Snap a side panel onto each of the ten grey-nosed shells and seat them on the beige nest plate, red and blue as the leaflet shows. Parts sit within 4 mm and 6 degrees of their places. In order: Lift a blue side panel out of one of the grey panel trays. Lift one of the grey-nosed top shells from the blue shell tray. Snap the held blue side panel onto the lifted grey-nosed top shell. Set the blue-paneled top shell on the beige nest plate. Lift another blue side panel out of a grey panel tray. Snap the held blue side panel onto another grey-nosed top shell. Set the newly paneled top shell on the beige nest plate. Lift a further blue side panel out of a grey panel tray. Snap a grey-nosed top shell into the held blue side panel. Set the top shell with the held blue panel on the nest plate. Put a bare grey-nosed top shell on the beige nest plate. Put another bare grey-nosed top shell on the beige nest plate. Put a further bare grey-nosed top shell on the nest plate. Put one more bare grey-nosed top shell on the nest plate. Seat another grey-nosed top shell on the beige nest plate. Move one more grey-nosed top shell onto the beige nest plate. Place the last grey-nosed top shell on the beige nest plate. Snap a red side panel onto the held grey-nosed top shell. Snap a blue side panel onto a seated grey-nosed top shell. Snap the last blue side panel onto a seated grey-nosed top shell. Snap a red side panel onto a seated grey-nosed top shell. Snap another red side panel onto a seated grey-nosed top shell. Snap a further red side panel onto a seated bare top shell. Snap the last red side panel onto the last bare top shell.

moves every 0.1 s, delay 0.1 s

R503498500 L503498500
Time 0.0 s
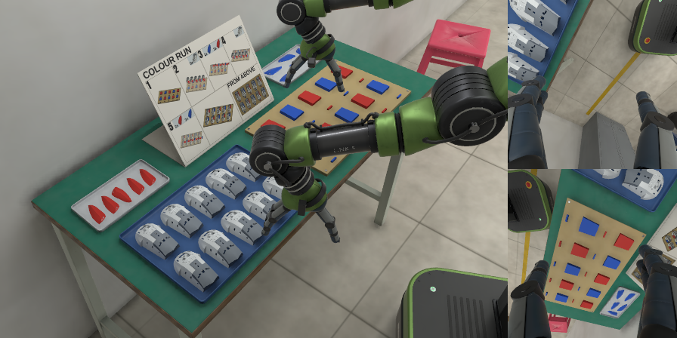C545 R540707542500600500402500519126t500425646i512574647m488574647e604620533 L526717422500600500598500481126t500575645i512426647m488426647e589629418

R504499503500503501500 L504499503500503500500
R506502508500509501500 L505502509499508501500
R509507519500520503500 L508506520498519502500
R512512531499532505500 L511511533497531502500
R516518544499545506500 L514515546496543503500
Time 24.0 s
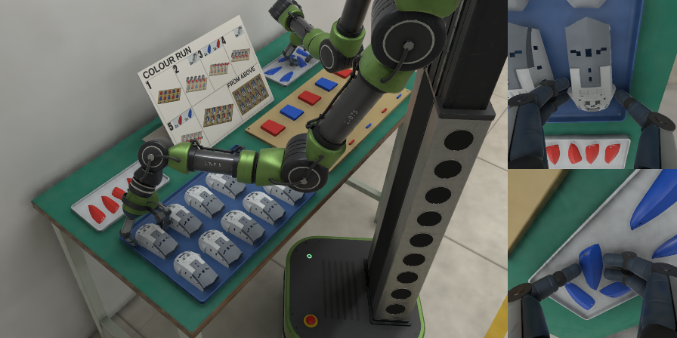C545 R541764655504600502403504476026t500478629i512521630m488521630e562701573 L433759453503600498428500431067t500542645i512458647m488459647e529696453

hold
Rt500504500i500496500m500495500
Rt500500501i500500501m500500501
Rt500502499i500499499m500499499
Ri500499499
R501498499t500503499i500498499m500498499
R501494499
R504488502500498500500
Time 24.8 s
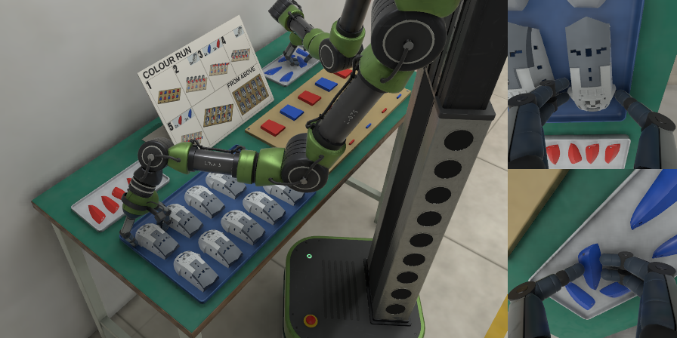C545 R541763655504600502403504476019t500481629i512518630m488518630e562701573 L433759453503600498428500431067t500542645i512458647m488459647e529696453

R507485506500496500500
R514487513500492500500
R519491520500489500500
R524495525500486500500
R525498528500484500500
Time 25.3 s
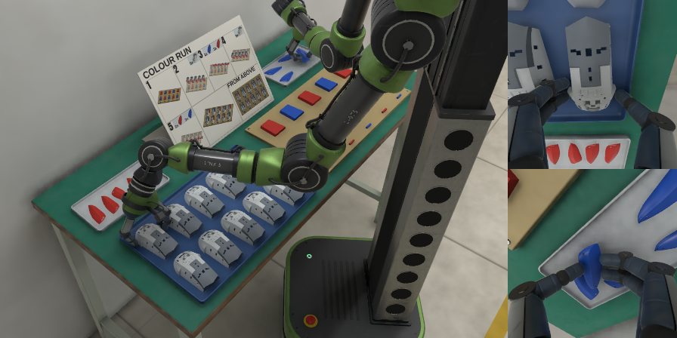C545 R545759659504600502405504468019t500481630i512518630m488518631e562701575 L433759453503600498428500431067t500542645i512458647m488459647e529696453

R525500528501484500500
R524501526501485500500
R520503521501488500500
R515506514501492500500
R509508508501495500500
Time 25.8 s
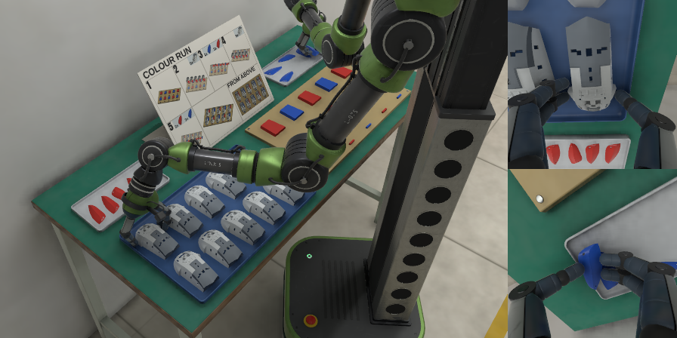C545 R553760669503600502413504450019t500481630i512518630m488518631e564701578 L433759453503600498428500431067t500542645i512458647m488459647e529696453

R505508503
R502506501
hold
R501499499
R501494499t500501500
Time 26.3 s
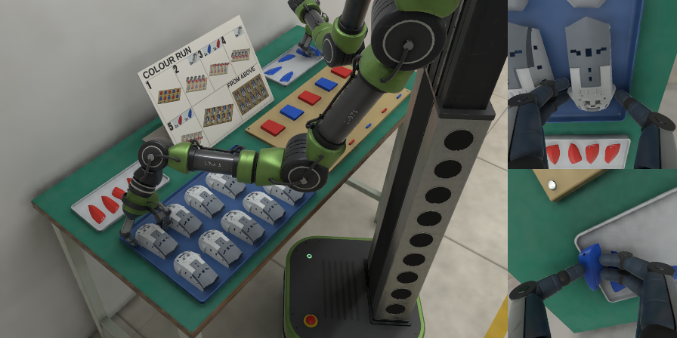C545 R555762671503600503415504448017t500483629i512517630m488518630e564701578 L433759453503600498428500431067t500542645i512458647m488459647e529696453

R501485499
R500475499
R500468499
R500466499
R501470499
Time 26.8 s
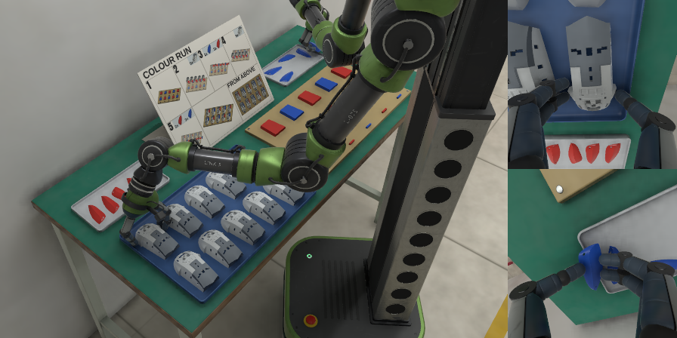C545 R555755671503600503415504448018t500482629i512517630m488517630e564701578 L433759453503600498428500431067t500542645i512458647m488459647e529696453

R501477499
hold
R501493499
hold
hold
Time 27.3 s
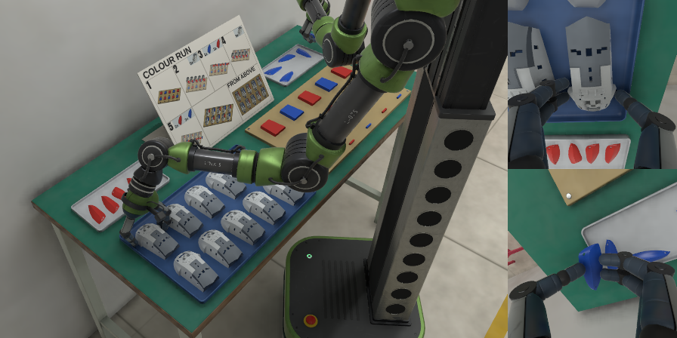C545 R555748671503600503415504448018t500482629i512517630m488517630e564701578 L433759453503600498428500431067t500542645i512458647m488459647e529696453

hold
hold
R497497493502499500500 Lt500495500i500505500m500505500
R492495484505498499500
R482491469511496497500 Lt500495500i500505500m500505500
R473487454517494496500 Lt500495500i500505500m500505500
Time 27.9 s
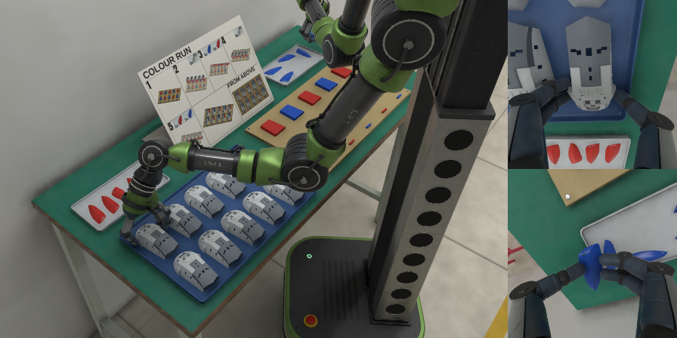C545 R553747669504600506415506447018t500482629i512517630m488517630e565702573 L433759453503600498428500431060t500539645i512462647m488462647e529696453

R464483439523491494500 L500496498t500495500
R459481429527490494500 L501490499t500482497i500513498m500514498
R456479423529489493500 L501478500501499500500t500471491i500522495m500522495
R455479421529488494500 L502467504502498499500t500469490i500525494m500524494
R455479422529488495500 L505460514506493497500i500526494m500524494
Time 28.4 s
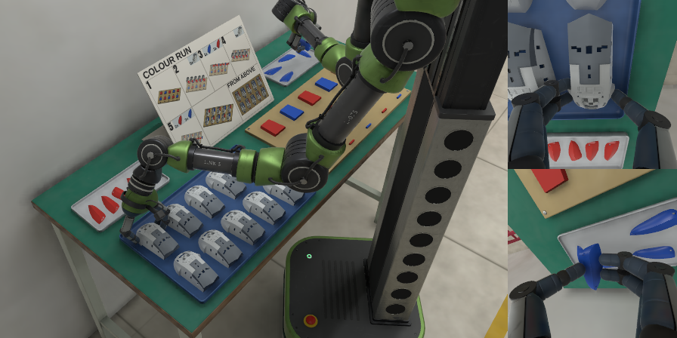C545 R539741645509592537423531443017t500482629i512517630m488517630e579702548 L433755453503600498428501430053t500534645i512464647m488465646e529696453

R457480423527488498500 L508459527511487494500t500475493i500524495m500522495
R461481426521488504500 L512466545519479491500t500517506i500490503m500489503
R466483429514488512500 L515474560525473487500t500525509i500481505m500482505
R508503514496502499500 L499506491496504502500t500521506
Li500492501
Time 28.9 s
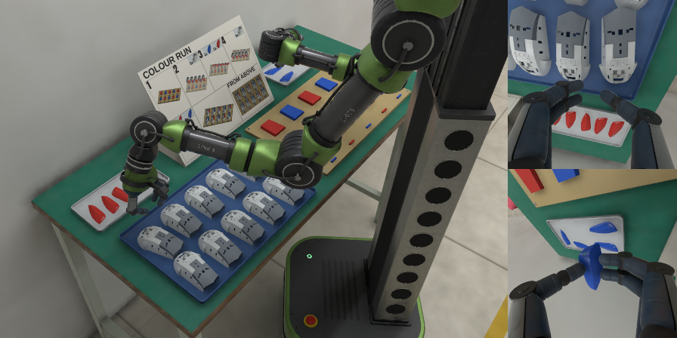C545 R523733616499576564431546444017t500482629i512517630m488517630e596699552 L436742467509598519446521419040t500529645i512472646m488471646e525694455

L494514464
hold
hold
L505499504497504501500t500506500i500494500m500494500
L511498511496506502500t500509500i500491500m500491500
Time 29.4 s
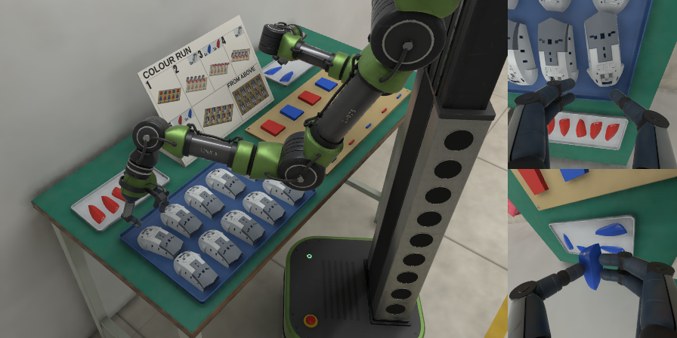C545 R529736628508581557430546445017t500482629i512517630m488517630e590701548 L434746457505600505434507425050t500534645i512467647m488467647e528695454

L521496523494509503500
L532496534493511503500
L544496546494511503500
L551497552496509502500
L553498552498506501500
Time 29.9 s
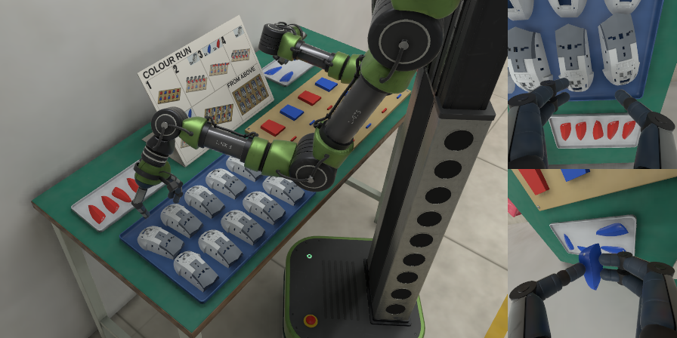C545 R529736628508581558430546445017t500482629i512517630m488517630e590701548 L444745469502600496425499434066t500542645i512459647m488459647e540699456

L549499547500504500500
L539499537
L528500526
L517500515
L508500507501500499500
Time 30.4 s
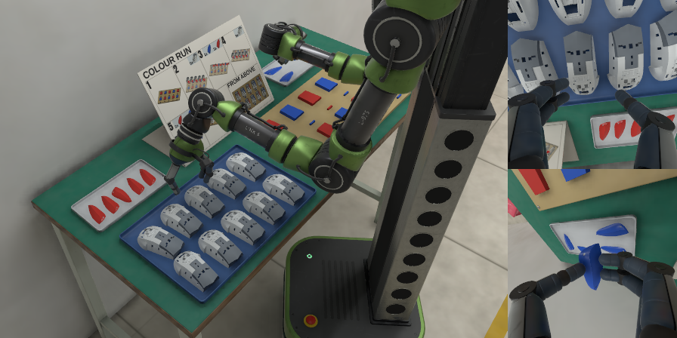C545 R529736628508581558430546445017t500482629i512517630m488517630e590701548 L460745485501600495422498437067t500542645i512459647m488459647e548701457

hold
hold
hold
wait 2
L501502500
L501506500
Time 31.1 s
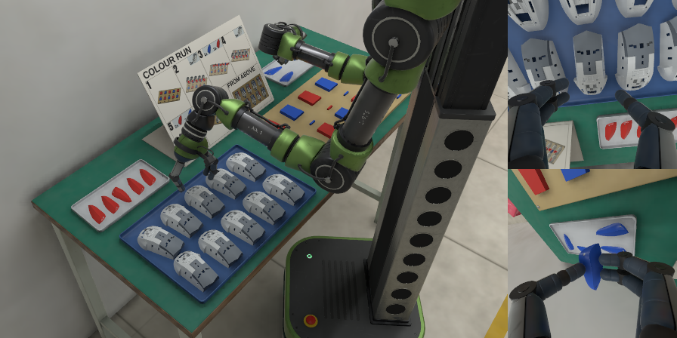C545 R529736628508581558430546445017t500482629i512517630m488517630e590701548 L461745486502600496422499437067t500542645i512459647m488459647e548701457

L502513500501499499500
L502519500
L502525500501499499500
L501527500
L501525500501499500500
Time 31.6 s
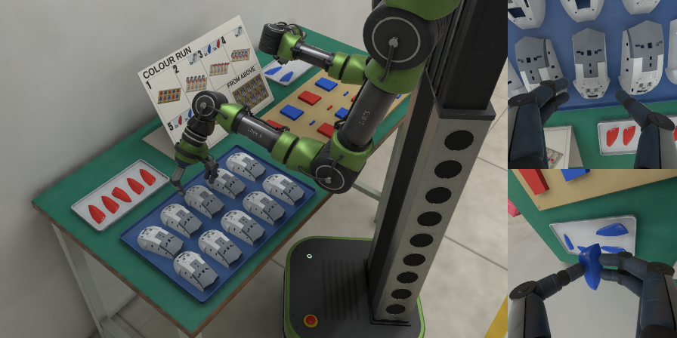C545 R529736628508581557430546445017t500482629i512517630m488517630e590701548 L461751486503600497423500437067t500542645i512459647m488459647e548701457

L501521500
Rt500502499m500500501 L501514500
L501510500
hold
hold
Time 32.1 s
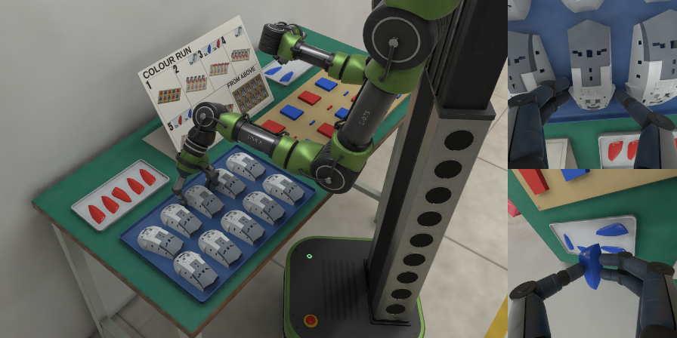C545 R529736628508581557430546445017t500483629i512517630m488517631e590701548 L461758487503600498423501436067t500542645i512459647m488459647e548701457

hold
hold
Lt500496500i500504500m500504500
Lt500495500i500505500m500505500
Lt500495500i500505500m500505500
Lt500499500i500505500m500505500
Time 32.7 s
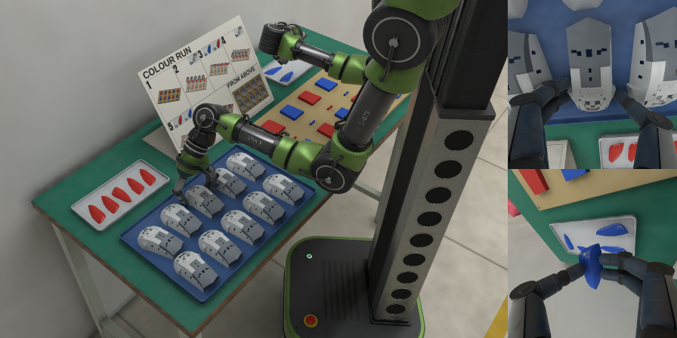C545 R529736628508581558430546445017t500483629i512517630m488517631e590701548 L461759487503600498423501436060t500539645i512463647m488462647e548701457

R500499499500500501500 Lt500495500
R496495496501500503500 Lt500482496i500513498m500513498
R489490491502499507500t500501499m500499499 L501499499t500469491i500521495m500522495
R477480483505497513500 L501495499t500467489i500525494m500526494
R465471475507495519500 L501489499t500468490i500527493m500527493
R454461467510493525500 L501478501501499499500t500470491i500526493
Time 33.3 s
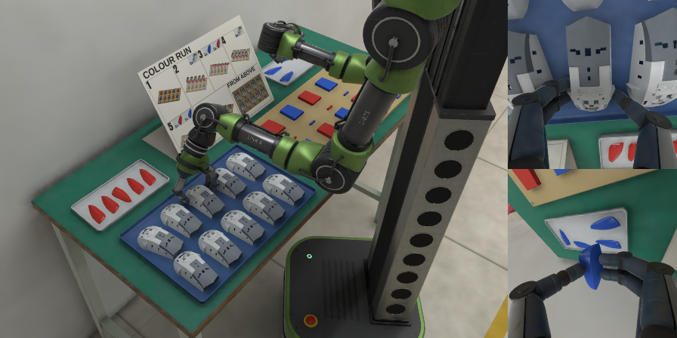C545 R522731624497579561427540445017t500483628i512517630m488517631e591700549 L461758487503600498423501436055t500535644i512464647m488463647e548701457

R446455462511492530500 L502467503502498499500t500472492i500525494m500526494
R441451459512492533500 L503461511506492497500m500525494
R439450458512491534500 L506461521511485495500t500473493i500524495m500524495
R437450458512491534500 L509469535517475492500
R439452457511491534500 L512478547523466489500t500474493i500523495
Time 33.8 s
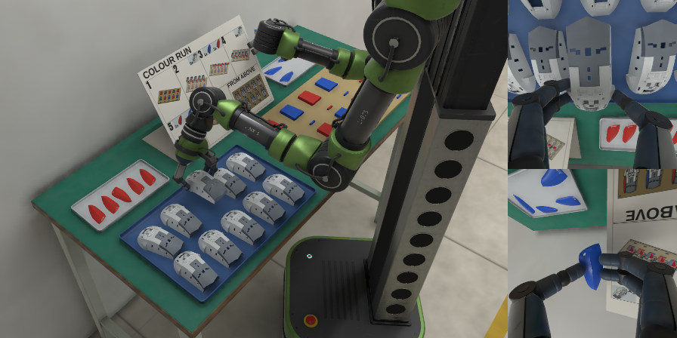C545 R499713608461560569421517441017t500483628i512517630m488517631e592701557 L462745492506599508433510427055t500536644i512464647m488463647e545700459

R446458456508490535500 L514486555527460487500
R459469454503489535500 L516490559529457486500
R482488452494487535500 L517492561530456485500
R505507450485484534500 L519493561531455485500
R527527448477481533500 L519494562531455484500
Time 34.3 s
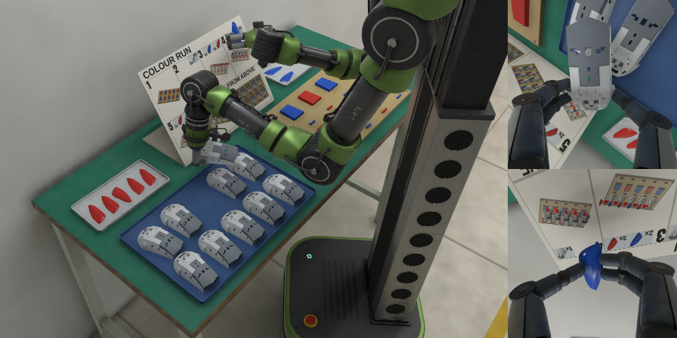C545 R485702590429534562430482431017t500483628i512517630m488517631e594700563 L467741516506587549484549415055t500536644i512464647m488463647e541699461

R541540446471479532500 L520494561529454483500m500523495
R549548446467478531500 L521492559525453479500t500475494
R551551448466478529500 L522491556520453473500t500477494i500524494m500519496
R542548456468480526500 L523488552515453465500t500518505i500486503m500486503
R498498501501501499500 L499500498499501501500t500522507
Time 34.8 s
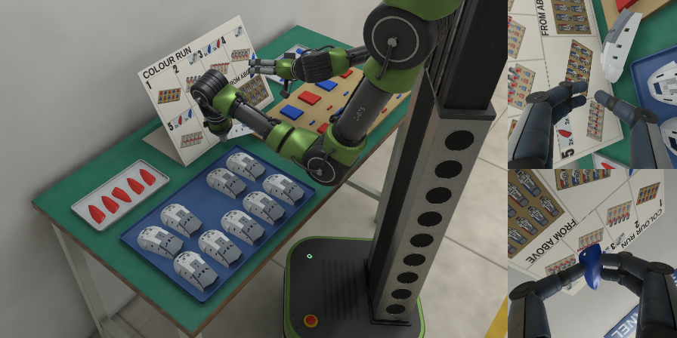C545 R500719569406517528468432434017t500483628i512517630m488517631e617684590 L474737540487568572547568444013t500514640i512484643m488483643e544699462

hold
R481476519 Li500493501m500493501
Lt500503500
hold
hold
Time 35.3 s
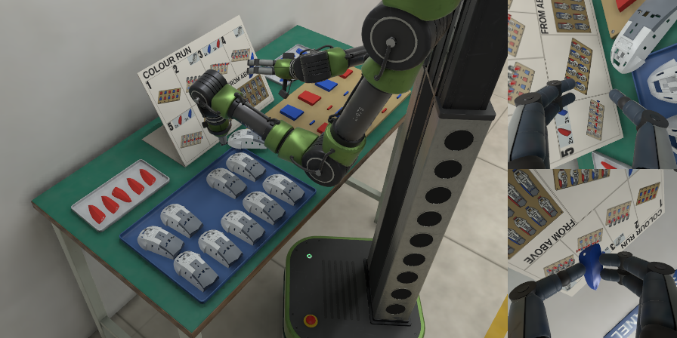C545 R496715573409522535459441430017t500483628i512517630m488517631e615688582 L472738535490570570533569436049t500534645i512468646m488467646e544700461

hold
hold
hold
R505499499501500501500 L502500499500496498500t500504500i500495500m500495500
R510498499 L504500500500491496500t500509500i500491500m500491500
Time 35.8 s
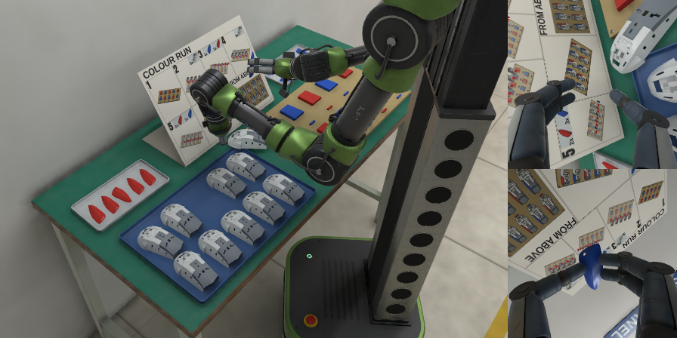C545 R496715573409521536459441430017t500483628i512517630m488517631e615688582 L472738535490571570533569435051t500535645i512467646m488467646e544700461

R516498499 L508501501500481493500i500491500
R519499497t500500501i500498499 L511502503499472490500
R518500496 L514503504499462486500
R515500495 L516504504499455483500
R510500496499500499500 L517504505499450481500
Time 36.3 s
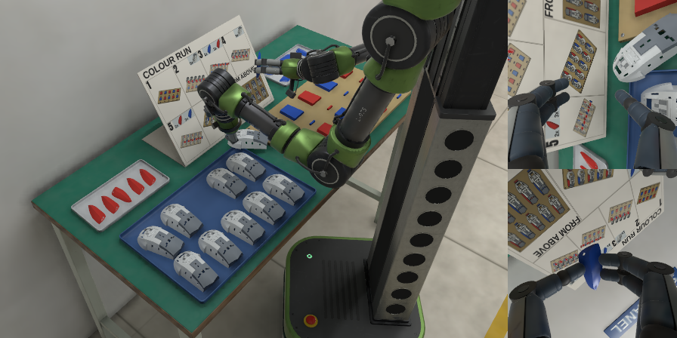C545 R502714573409521536459442430017t500482630i512516630m488517630e616684590 L476739537475574563564562454067t500543645i512458646m488459646e548701460

L517504505498448480500
L517504506497448479500
R501500498500500500500 L516503506496448478500
R501500499 L515502507495449477500
Rt500502499 L514501508493450477500
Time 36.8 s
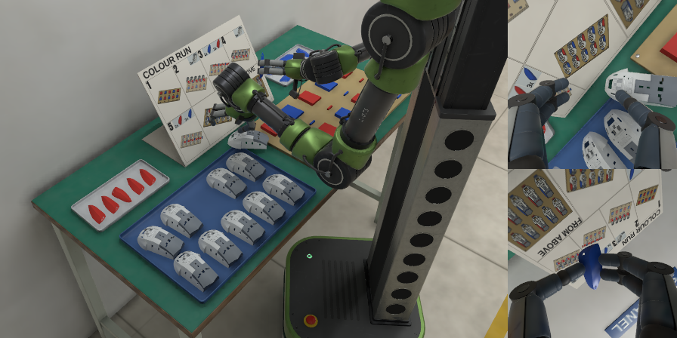C545 R504715572409522535459441430017t500482630i512516630m488517630e615684592 L481741539461585536592538509067t500543645i512458646m488459646e550701461

L513500509492452476500
R501499499 L513501509491452475500
L512500509491453474500
L512500509491453474500
L510499508491457476500
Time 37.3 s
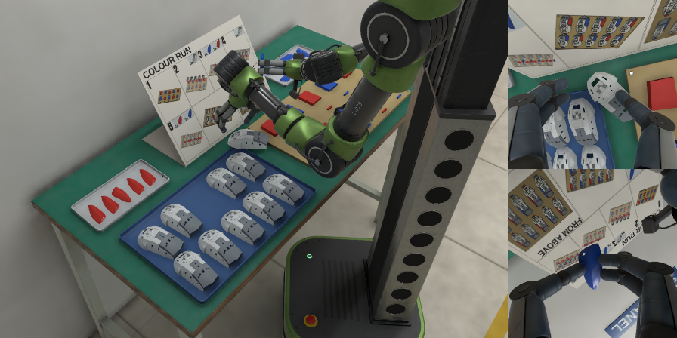C545 R504715572409522535459441430017t500482629i512517630m488517630e615684592 L486742542479598505577513563067t500543645i512458646m488459646e544698468

L509499507492461479500
L507499505494470484500
L506500503496479489500
L504499501498487494500
hold
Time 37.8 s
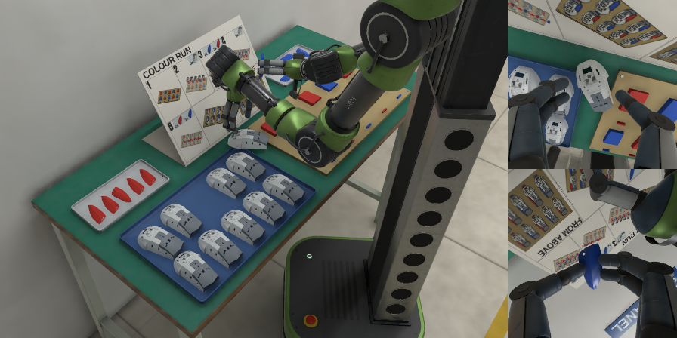C545 R504715572409522535459441430017t500482629i512516630m488517630e615684592 L489742544501600493548506587067t500543645i512458646m488459646e540696472

hold
L501500499
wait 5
R501499498
L501499498
hold
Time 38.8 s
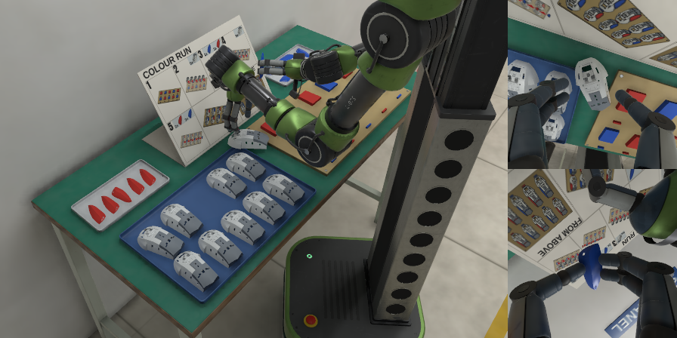C545 R504715572409522535459441430017t500482629i512516630m488517630e615684592 L489742544502600493546505588067t500543645i512458646m488459646e540696472

R501499498
hold
hold
hold
L501503498
L501508498
